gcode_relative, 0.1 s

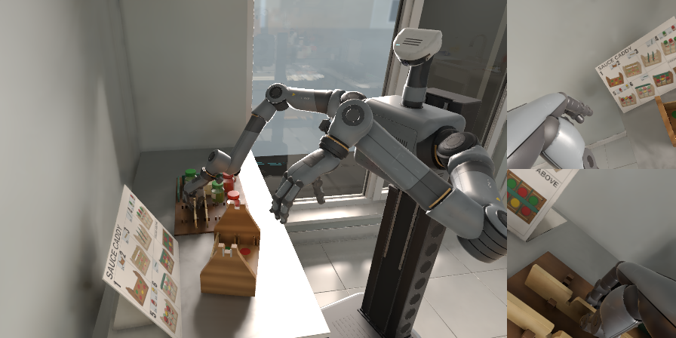R 649 -429 47, 1 0 -100, 97 -25 1, 3, tips 16 35 124, 24 55 125, 6 55 125, -13 40 67. L 568 188 398, 0 0 -100, -100 0 0, 96, tips 17 13 122, 29 -106 123, 6 -107 125, -18 -107 121. Camera 947 724 811, -39 -80 -45, -90 43 2

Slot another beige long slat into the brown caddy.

T1 G91 G1 X0.0 Y0.0 Z0.0 A0.0 B0.0 C0.0 S0.0
T1 M100 (thumb) 0.9 6.3 -2.6
T1 M100 (index) 0.2 -2.0 -1.2
T1 M100 (middle) 0.0 -1.2 -1.7
T1 M100 (ring) 0.2 0.0 -2.0
